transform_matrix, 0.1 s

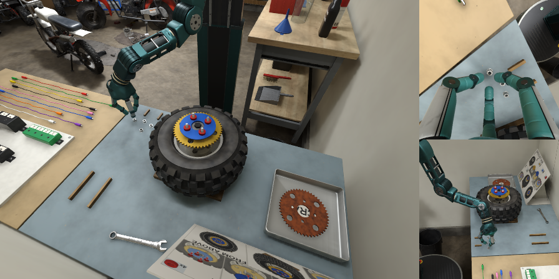R 424 -283 55, 0 0 -100, -27 96 0, 23, tips 0 -20 152, 17 10 153, -17 10 153. Base. Camera 954 175 615, -63 -13 -77, -22 98 1
matrix: -0.963 -0.270 -0.001 0.424 -0.270 0.963 0.003 -0.283 0.000 0.003 -1.000 0.055; gripper: 0.023; thumb: 0.000 -0.020 0.152; index: 0.017 0.010 0.153; middle: -0.017 0.010 0.153
base: 0.000 0.000 0.000

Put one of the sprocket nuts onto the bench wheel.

matrix: -0.955 -0.296 -0.001 0.424 -0.296 0.955 0.003 -0.283 0.000 0.003 -1.000 0.049; index: 0.018 0.010 0.153; middle: -0.016 0.010 0.152
